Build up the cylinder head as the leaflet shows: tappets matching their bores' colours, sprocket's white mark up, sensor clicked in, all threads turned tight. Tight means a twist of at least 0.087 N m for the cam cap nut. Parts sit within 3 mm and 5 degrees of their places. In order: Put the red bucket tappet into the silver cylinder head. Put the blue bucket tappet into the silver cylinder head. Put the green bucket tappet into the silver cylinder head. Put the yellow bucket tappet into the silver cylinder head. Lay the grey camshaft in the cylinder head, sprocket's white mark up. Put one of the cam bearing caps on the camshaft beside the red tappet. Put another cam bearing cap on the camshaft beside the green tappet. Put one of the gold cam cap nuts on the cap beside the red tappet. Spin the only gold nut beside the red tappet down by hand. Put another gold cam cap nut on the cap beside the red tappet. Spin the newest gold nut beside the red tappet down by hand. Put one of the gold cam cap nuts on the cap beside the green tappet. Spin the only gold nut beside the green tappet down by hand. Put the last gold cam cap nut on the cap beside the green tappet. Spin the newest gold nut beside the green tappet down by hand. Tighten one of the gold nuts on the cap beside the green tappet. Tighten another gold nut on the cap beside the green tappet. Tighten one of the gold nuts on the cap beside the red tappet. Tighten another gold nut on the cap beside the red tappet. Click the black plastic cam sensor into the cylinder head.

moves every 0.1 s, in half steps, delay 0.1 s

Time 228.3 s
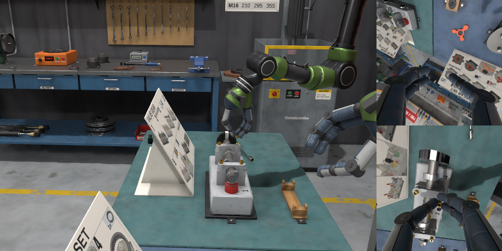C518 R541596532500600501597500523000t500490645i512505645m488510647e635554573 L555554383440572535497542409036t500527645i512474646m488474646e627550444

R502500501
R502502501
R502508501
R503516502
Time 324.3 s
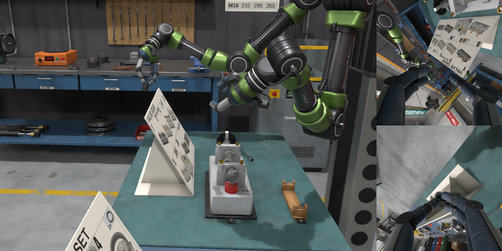C518 R457567612492589455572536559004t500492644i512513647m488514647e555554637 L522555496456534583449566445040t500529645i512472647m488472646e603578507

R499368474459488505500 L488478630531528505500
R499368474459488505500 L487482632529528504500
R501370471458488504500 L487486632528526503500
R508372466459488502500 L488488628523522502500
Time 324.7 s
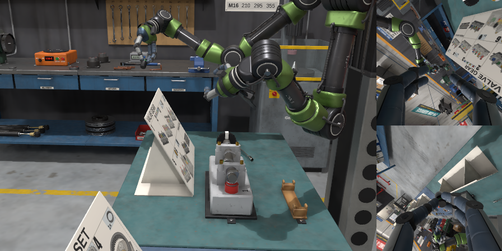C518 R457544607494575434567552553004t500492644i512513647m488514647e549548640 L519551519470517594439572467040t500529645i512472647m488472646e605579512

R515376459459488502500 L488492618519518501500
R539394447459488502500 L490494602513512500500
R562420436460488500500t500510496i500491496m500489496 L492496581507506500500
R585464429460488500500t500511495i500490495m500488495 L495498551504502501500
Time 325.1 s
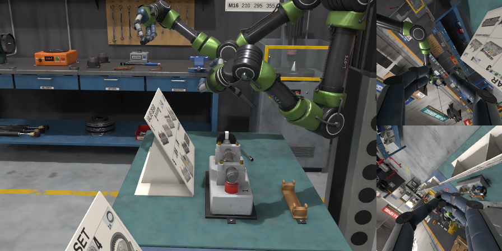C518 R459522600499557418563565543004t500492644i512513647m488514647e545544641 L517549540482506598435575484040t500529645i512472647m488472646e606579515

R599506429461488499500
R606544434461488499500 L501500506
R605566438462488497500
R602576443462490497500
